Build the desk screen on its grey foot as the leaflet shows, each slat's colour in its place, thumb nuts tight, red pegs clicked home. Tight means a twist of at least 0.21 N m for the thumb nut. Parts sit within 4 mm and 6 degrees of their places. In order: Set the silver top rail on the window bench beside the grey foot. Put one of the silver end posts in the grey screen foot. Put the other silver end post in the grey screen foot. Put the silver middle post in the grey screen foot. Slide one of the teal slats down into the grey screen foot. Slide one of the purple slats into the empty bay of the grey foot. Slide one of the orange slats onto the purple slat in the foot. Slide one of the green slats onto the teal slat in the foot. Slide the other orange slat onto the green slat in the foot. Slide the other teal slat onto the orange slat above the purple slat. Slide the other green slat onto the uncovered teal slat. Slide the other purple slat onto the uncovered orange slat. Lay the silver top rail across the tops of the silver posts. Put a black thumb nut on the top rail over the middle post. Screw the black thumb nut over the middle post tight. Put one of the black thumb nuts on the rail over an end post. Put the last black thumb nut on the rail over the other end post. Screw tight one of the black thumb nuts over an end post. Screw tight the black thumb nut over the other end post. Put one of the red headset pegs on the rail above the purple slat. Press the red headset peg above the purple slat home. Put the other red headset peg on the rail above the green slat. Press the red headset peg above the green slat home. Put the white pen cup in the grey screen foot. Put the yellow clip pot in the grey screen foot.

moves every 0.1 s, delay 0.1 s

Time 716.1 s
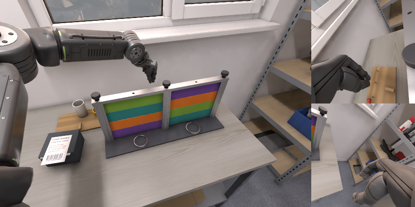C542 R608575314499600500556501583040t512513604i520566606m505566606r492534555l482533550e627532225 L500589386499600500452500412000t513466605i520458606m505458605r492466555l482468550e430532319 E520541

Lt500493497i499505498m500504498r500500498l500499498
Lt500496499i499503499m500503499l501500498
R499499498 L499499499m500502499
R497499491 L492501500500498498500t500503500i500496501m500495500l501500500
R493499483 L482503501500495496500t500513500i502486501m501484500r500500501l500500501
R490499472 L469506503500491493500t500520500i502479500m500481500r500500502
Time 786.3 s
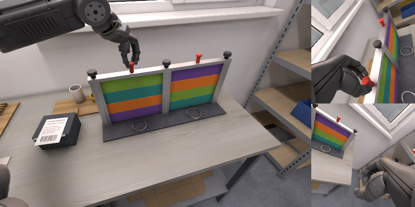C542 R598545298500600500519500598021t513522604i520556605m506557606r492534555l482533550e626528212 L484558363500600500452500412018t512477605i520446605m505446606r492466556l482467550e409530305 E520541

Lt501496499i499501499m500504498
Lt501492498i499501499m500505498r500500498l500499498
Lt501493499m500504499l500500498
L500498499r500500497
L500496499l500500498
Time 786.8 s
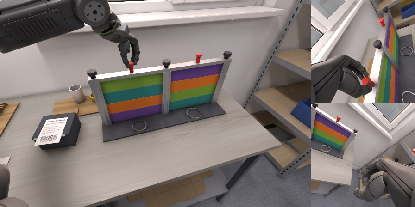C542 R598545298500600500519500598021t513522604i520556605m506557606r492534555l482533550e626528212 L484558363500600500452500412017t513477604i520447605m506447606r492466554l482467549e409530305 E520541

L500496499r500499498
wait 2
Lt500493498i500502499r500499499l501499499
Li500503499m500504498r500499498
Ll500499499
Ll500500499
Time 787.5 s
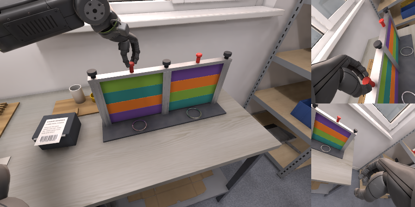C542 R598545298500600500519500598021t513522604i520556605m506557606r492534555l482533550e626528212 L484557363500600500452500412017t512476605i520447605m506447606r492465550l482466546e409529305 E520541

Lt500496499i500501500m500502499
Lt500499500i500499500m500500501r500500501l500500501
Lt500501500m500499500l500500501
L500499499t500502500i500498500m500498500
Lt500503500i500497500m500498499
Lt500503500i500497500m500497500
L499495499t500507500i500492500m500491500r500500501l500500501
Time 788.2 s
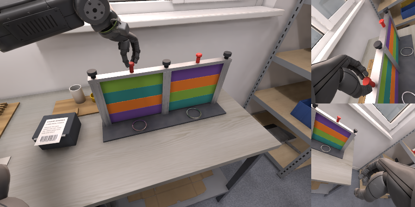C542 R598545298500600500519500598021t513522604i520556605m506557606r492534555l482533550e626528212 L484557364500600500452500412021t512479605i520445605m506445606r492465551l482466546e409529305 E520541

L499487499t500512499i500487500m500486499r500501503
L492483501500497500500t500516500i500483500m499483499r500502503l500500501
L480486506501492501500t500514500i500485500m499485499r500501503l500500501e498491493
L465496513501486503500l501501503e492494490
L453507518501481504500e488500489
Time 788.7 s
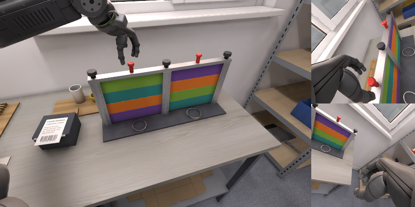C542 R598545298500600500519500598021t513522604i520556605m506557606r492534555l482533550e626528212 L482553364500600500455500411055t512494605i520427605m505427605r492466554l482466547e409528305 E520541

L445515521501478505500r500500501l500500501e486507491
L442520522501476505500l500500501e487511493
L442522522501476505500e488513494
L443525522501476505500e490513496
L444527522501477505500e492513498
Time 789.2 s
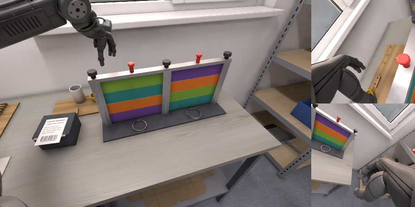C542 R598545298500600500519500598021t513522604i520556605m506557606r492534555l482533550e626528212 L461558373494600501483500401063t512498605i520423605m505423605r492466556l482467550e404530301 E520541

L445530521500477505500e495512500
L446532521500478505500e497510501
L447534521499478505500
L448535521499479505500
L448537520499479505500
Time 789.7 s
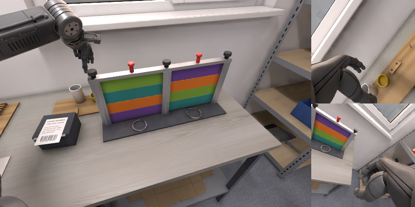C542 R598545298500600500519500598021t513522604i520556605m506557606r492534555l482533550e626528212 L438571383488599497516499401063t512498605i520423605m505423605r492466556l482467550e401535300 E520541

L449538520500479505500
L450539519500479505500
L455539517500482504500
L464539513499486504500
L477535509500490503500
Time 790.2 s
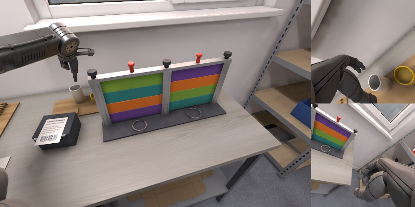C542 R598545298500600500519500598021t513522604i520556605m506557606r492534555l482533550e626528212 L417587391484598491544499410063t512498605i520423605m505423605r492466556l482467550e403540304 E520541

L488530504
L496520501
L499511499
hold
hold
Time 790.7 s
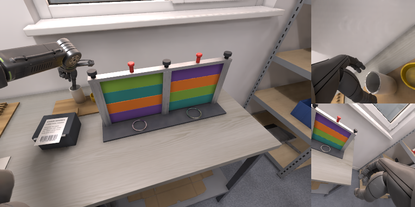C542 R598545298500600500519500598021t513522604i520556605m506557606r492534555l482533550e626528212 L411598393482598489552500415063t512498605i520423605m505423605r492466556l482467550e405543307 E520541

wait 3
L501498499
hold
hold
L501505499
L501512499
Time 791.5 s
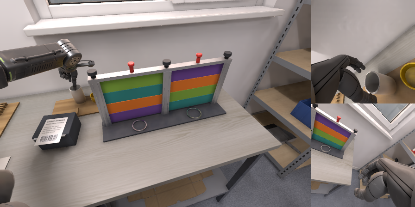C542 R598545298500600500519500598021t513522604i520556605m506557606r492534555l482533550e626528212 L411598394482598490552500414063t512498605i520423605m505423605r492466556l482467550e405543307 E520541

L501517499
L500516499
L500510499
L500504499500500499500
hold
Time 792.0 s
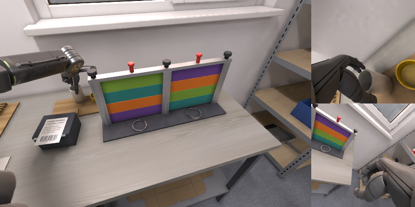C542 R598545298500600500519500598021t513522604i520556605m506557606r492534555l482533550e626528212 L411604394482598490552500414063t512498605i520423605m505423605r492466556l482467550e406545307 E520541

hold
hold
L500500499t500496500i500505500m500505500
hold
Li500505500m500505500
Lt500496500i500505500m500505500
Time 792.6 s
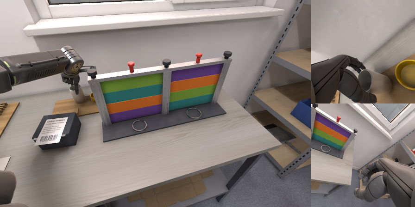C542 R598545298500600500519500598021t513522604i520556605m506557606r492534555l482533550e626528212 L411604394483598489552500415057t512496605i520427605m505426605r492466556l482467550e406545307 E520541

Lt500496500i500505500m500505500
Lt500496500i500505500m500505500
Lt500496500i500505500m500505500
Lt500501500i499500500m500505500
Lt501497500i499501500m500501500
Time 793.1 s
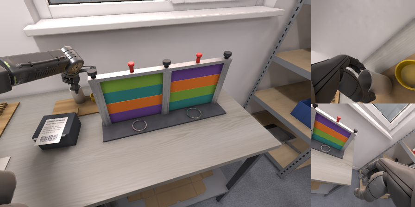C542 R598545298500600500519500598021t513522604i520556605m506557606r492534555l482533550e626528212 L411605394483598489552500414048t512493605i521433605m505433605r492466556l482467550e406545307 E520541

Lt501491500i499503500m500501500r500500498l500500498
hold
Li500504499m500503499r500500497
Lt500493499i500505499l501500498
Lr500500498
L500495499r500500498l501500498
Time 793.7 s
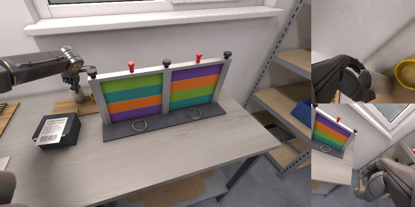C542 R598545298500600500519500598021t513522604i520556605m506557606r492534555l482533550e626528212 L411604394483598489552500415047t513492605i520432605m505433605r492466553l482467548e406545307 E520541

L500486499
L500473497500503500500t500492500r500500498l500500498
L500459495501507500500
L501447492502513501500
L500438489503519501500r499499499l500499499
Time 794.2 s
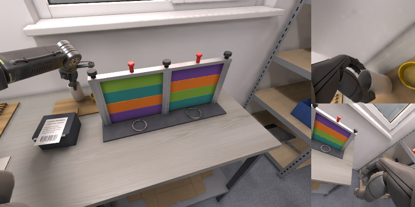C542 R598545298500600500519500598021t513522604i520556605m506557606r492534555l482533550e626528212 L411598393482598490549500413047t512492604i520433605m505433605r492466550l482467545e404544306 E520541

L501434487503523501500
L500432486503525500500e483493479
L501432485503525500500e486492480
L502431485503525500500r500499499l500500499
L506432483504525500500
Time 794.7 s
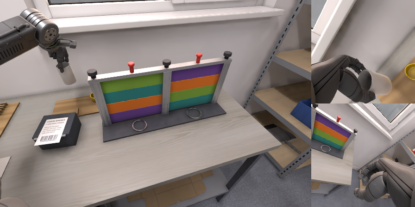C542 R598545298500600500519500598021t513522604i520556605m506557606r492534555l482533550e627528212 L411571389480598500520504402047t512492605i520433605m505433605r491466549l482466545e396541296 E520541

L510434480504526500500
L518438477504526500500
L526443473503526500500
L535451469503524500500e499486492
L543460466503522500500e499484491
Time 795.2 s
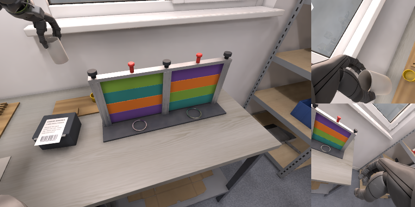C542 R598545298500600500519500598021t513522604i520556605m506557606r492534555l482533550e627528212 L416544381483598513483510402047t512492605i520433605m505433605r491465548l482466544e394538292 E520541

L550470464502519500500e499484490
L555479463502516499500e500486492
L558488464501514499500e501489495
L559494464501512499500e502491498
L560498464500511499500e504490501
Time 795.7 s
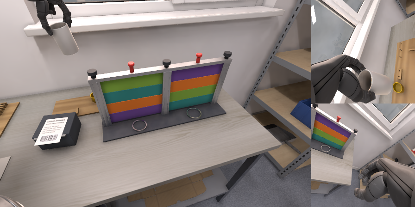C542 R598545298500600500519500598021t513522604i520556605m506557606r492534555l482533550e626528213 L436531367487597521457514411047t512492605i520433605m505433605r491465548l482466544e393533288 E520541

L560501464500510498500e506489502
L560506465500510498500e507488503
L559514467500510498500
L557524471500510499500
L553535475500509499500
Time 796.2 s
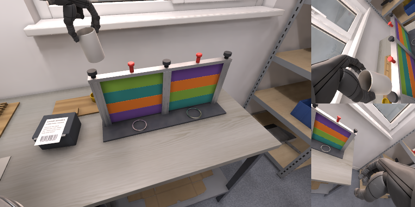C542 R598545298500600500519500598021t513522604i520556605m506557606r492534555l482533550e626528213 L461532353492597524444516419047t512492605i520433605m505433605r491465548l482466544e395529289 E520541

L546546481500508499500
L537555487500507498500e503507509
L528562493500506498500e502511509
L520566498e500515509
L514569502500503499500e500521512
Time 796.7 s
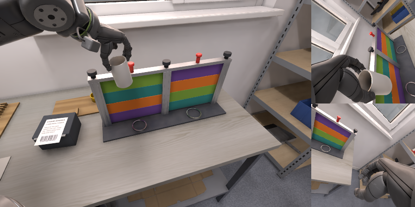C542 R598545298500600500519500598021t513522604i520556605m506557606r492534555l482533550e626528212 L479551346495596526435517426047t512492605i520433605m505433605r491465548l482466544e397529292 E520541

L510569504500502499500e501525513
L508569506500503499500
L507569506
L507565505
L506560504500501500500
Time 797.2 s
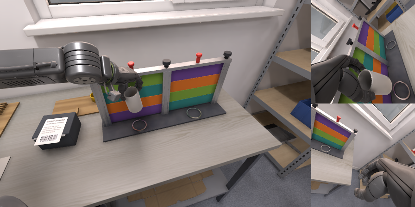C542 R598545298500600500519500598021t513522604i520556605m506557606r492534555l482533550e626528212 L484579348497596526433517428047t512492605i520433605m505433605r491465548l482466544e398538297 E520541

L504549503500501500500e505520512
L502537501e504519509
L500523500e502515505
L500512499e499509502
Le500504501
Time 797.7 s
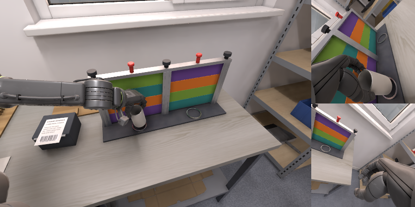C542 R598545298500600500519500598021t513522604i520556605m506557606r492534555l482533550e626528212 L486599349497596526432517429047t512492605i520433605m505433605r491465548l482466544e400546302 E520541

hold
hold
hold
L499501500
L499502501501500500500
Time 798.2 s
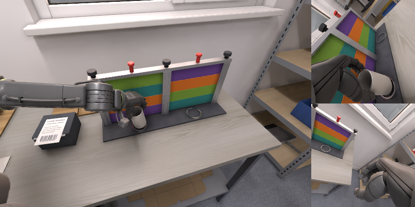C542 R598545298500600500519500598021t513522604i520556605m506557606r492534555l482533550e626528212 L486600349497596526432517429047t512492605i520433605m505433605r491465548l482466544e400547302 E520541

L499503501
L499503500
L499504499
L499504499
L499503498
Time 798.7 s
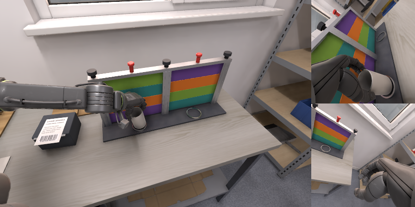C542 R598545298500600500519500598021t513522604i520556605m506557606r492534555l482533550e626528212 L486602350497596527432518429047t512492605i520433605m505433605r491465548l482466544e400547302 E520541

L498501497
L498500496500500501500
L498500497499500501500
L499500499497500503500
L501501501496500504500
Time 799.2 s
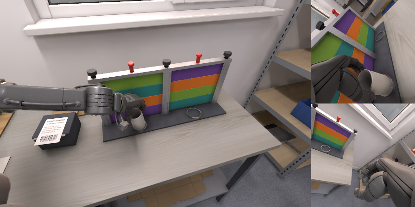C542 R598545298500600500519500598021t513522604i520556605m506557606r492534555l482533550e626528212 L485603349497596526432517429046t512492605i520433605m505433605r491465548l482466544e399548302 E520541

L503501503495500505500
L505501504494500506500
L505501505494500506500
L505501505494500506500
L504501504495500505500
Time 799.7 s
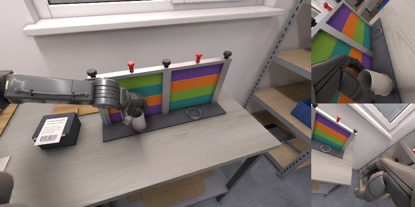C542 R598545298500600500519500598021t513522604i520556605m506557606r492534555l482533550e626528212 L487604351489598519431506428046t512491605i520432605m505433605r491465548l482466544e403545306 E520541

L504501503496500503500
L503501501498500502500
L501500500
hold
hold
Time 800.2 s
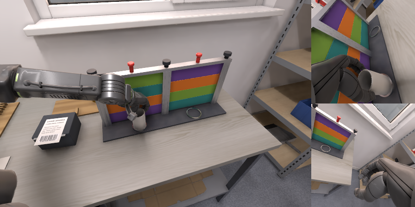C542 R598545298500600500519500598021t513522604i520556605m506557606r492534555l482533550e626528212 L488604352485598515431500428046t512491605i520432605m505433605r491465548l482466544e407543309 E520541

hold
hold
L499500500
hold
hold
L499499499
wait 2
L500500499t500496500i499502500m501502500
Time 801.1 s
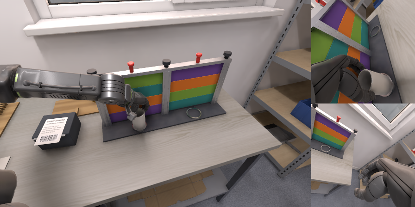C542 R598545298500600500519500598021t513522604i520556605m506557606r492534555l482533550e626528212 L488604352485598515431500428046t512491605i520432605m505433605r491465548l482466544e407543308 E520541

Lt499500500i500501500m500501500
Lt500501500i500499500m500499500
L499500499t500502500i500498500m500498500
Lt500502500i500497500m500497500
L499499499t500503500i500497500m500497500
L500491499t500508500i500491500m500491500r500501502l500501502
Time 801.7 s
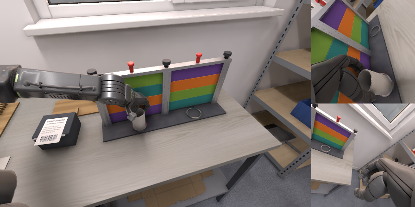C542 R598545298500600500519500598021t513522604i520556605m506557606r492534555l482533550e626528212 L487605352485598515431500428051t512494605i520430605m505431605r491465548l482466544e407543308 E520541

L500481499i500491500m500490500r500502503l501502502
L498467496r500501505l500501504e495486493
L495455492i500497500
L492445486l500500502
L490439482r500500502l501500501
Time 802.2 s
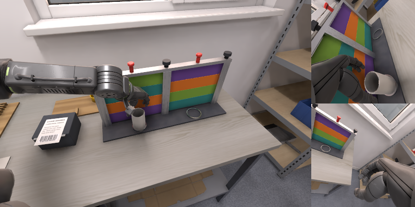C542 R598545298500600500519500598021t513522604i520556605m506557606r492534555l482533550e626528212 L487596351485598515431500428069t512501605i520421605m505420605r492466553l482467547e406540306 E520541

L488436479500501500500t501500500l501500501
L487435478r500500502l501500501
L486436478l500500501e491485483
L484437480499501500500l500500501e492485484
L477439487499502500500l500500501e490488482
